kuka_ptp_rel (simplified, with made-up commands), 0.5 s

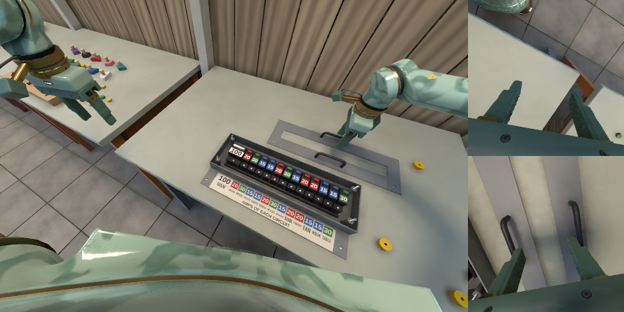R joints 101 47 -106 86 -114 90 -59, 540 -299 75, 1 0 -100, 95 -32 1, 60. L joints 124 81 -105 115 141 -122 73, 388 407 211, -1 0 -100, 7 100 0, 66. Torso joints 327. Base. Head 9 56. Camera 140 11 490, 55 9 -83, 15 -99 0

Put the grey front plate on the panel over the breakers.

R: PTP_REL {A1 -4.27, A2 -0.67, A3 0.03, A4 -1.54, A5 -0.63, A6 -4.01, A7 1.85}
R: GRIP(99.4)
